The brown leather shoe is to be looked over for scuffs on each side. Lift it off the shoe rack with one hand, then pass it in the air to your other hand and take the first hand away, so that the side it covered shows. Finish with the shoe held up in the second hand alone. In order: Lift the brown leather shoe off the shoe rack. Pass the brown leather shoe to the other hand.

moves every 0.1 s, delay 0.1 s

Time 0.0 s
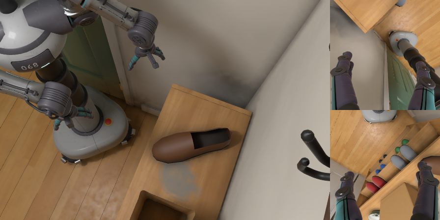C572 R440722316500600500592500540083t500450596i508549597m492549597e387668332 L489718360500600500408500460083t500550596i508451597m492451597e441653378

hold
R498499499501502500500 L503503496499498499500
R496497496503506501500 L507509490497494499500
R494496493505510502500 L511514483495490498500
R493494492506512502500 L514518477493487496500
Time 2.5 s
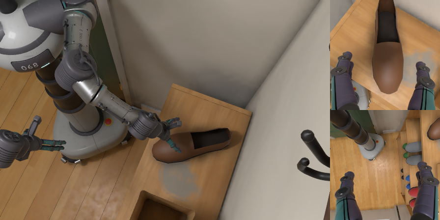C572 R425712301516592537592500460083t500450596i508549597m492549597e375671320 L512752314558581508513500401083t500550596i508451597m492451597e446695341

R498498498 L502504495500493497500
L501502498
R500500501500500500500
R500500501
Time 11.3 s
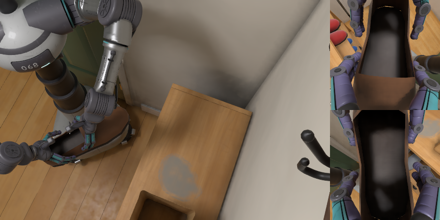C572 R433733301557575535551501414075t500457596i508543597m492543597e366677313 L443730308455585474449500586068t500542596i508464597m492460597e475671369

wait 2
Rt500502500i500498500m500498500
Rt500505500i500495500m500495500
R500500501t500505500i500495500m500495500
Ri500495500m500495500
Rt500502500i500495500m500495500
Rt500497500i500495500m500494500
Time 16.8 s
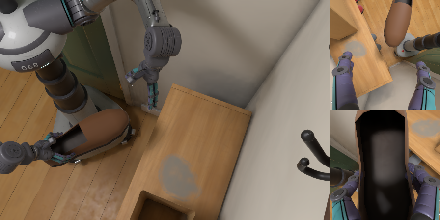C572 R433733302557575535551501414058t500463596i508533597m492533596e366677313 L487692327468591474437500578083t500550596i508451597m492451597e481666388

hold
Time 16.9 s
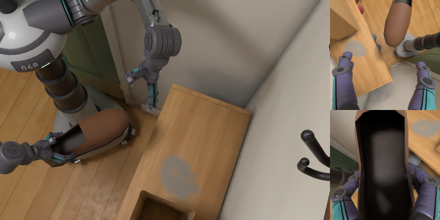C572 R433733302557575535551501414058t500463596i508533597m492533596e366677313 L487692327468591474437500578083t500550596i508451597m492451597e481666388

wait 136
Rt500537490i500470492
done
